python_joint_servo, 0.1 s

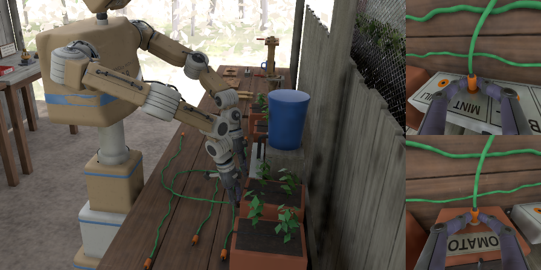R joints 77 12 -119 59 -42 -5 57, 516 -173 59, 28 10 -95, 8 99 13, 7, tips 0 -10 145, 0 14 146. L joints 69 -1 -116 40 -33 2 49, 525 69 38, 30 -28 -91, 3 96 -28, 8, tips 0 11 144, 0 -14 146. Torso joints 623. Base. Camera 588 -1269 809, -16 90 -41, 98 17 0
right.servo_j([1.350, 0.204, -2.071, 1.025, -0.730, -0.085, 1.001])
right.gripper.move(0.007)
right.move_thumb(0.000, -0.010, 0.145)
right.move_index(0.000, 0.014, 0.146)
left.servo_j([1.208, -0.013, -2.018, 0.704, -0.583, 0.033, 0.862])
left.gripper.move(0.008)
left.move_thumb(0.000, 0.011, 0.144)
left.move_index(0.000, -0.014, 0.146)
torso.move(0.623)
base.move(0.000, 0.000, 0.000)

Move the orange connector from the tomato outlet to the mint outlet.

right.servo_j([1.350, 0.203, -2.071, 1.024, -0.732, -0.083, 1.002])
right.gripper.move(0.000)
right.move_thumb(0.000, 0.022, 0.123)
right.move_index(0.000, -0.033, 0.110)
left.servo_j([1.205, -0.034, -2.026, 0.642, -0.575, 0.058, 0.853])
left.gripper.move(0.000)
left.move_thumb(0.000, -0.021, 0.123)
left.move_index(0.000, 0.033, 0.110)
